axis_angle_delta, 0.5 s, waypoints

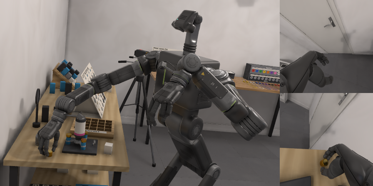R 644 -129 22, 0 0 -100, 90 44 0, 31, tips 15 23 124, 24 69 126, 6 69 125, -10 40 66, -21 40 59. L 452 327 329, 0 -1 -100, -98 -18 0, 45, tips 15 -17 124, 24 -76 125, 6 -77 125, -10 -40 66, -21 -39 59. Base. Camera 1132 1023 690, -62 -74 -27, -78 60 14

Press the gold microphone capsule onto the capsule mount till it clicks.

right position: 0.0 0.0 -0.3; rotation: 0.05 -0.97 -0.23 0.1; gripper: 0.5; thumb: 0.1 1.2 -0.2; index: -0.1 -1.3 -0.2; middle: 0.0 -1.1 -0.2; ring: 0.0 0.0 -0.1; little: 0.0 0.0 -0.1
left position: 0.0 0.0 0.0; gripper: 4.5; thumb: 0.0 0.0 0.0; index: 0.0 0.0 0.0; middle: 0.0 -0.1 0.0; ring: 0.0 0.0 -0.1; little: 0.1 0.0 0.0
base: 0.0 0.0 0.0
